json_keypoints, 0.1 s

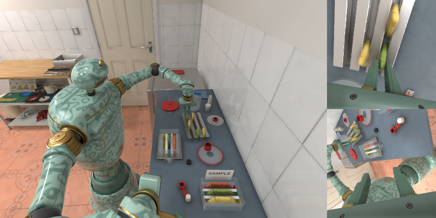R 483 -349 307, -2 71 -71, 0 -71 -71, 46. L 528 341 61, 1 -1 -100, -96 -28 -1, 14. Base. Camera 574 -596 790, -18 78 -59, 98 20 -4
{"right": {"points": [485.6, -433.8, 391.2, 482.5, -325.4, 330.0, 482.6, -372.1, 283.1]}, "left": {"points": [526.3, 342.2, 181.4, 511.4, 336.8, 61.3, 543.6, 346.1, 61.6]}, "base": [0.0, 0.0, 0.000]}

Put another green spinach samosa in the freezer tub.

{"right": {"points": [486.1, -433.6, 391.2, 483.0, -325.3, 330.0, 483.1, -371.9, 283.2]}, "left": {"points": [526.2, 342.4, 201.9, 512.4, 337.3, 81.8, 541.8, 345.8, 82.0]}}
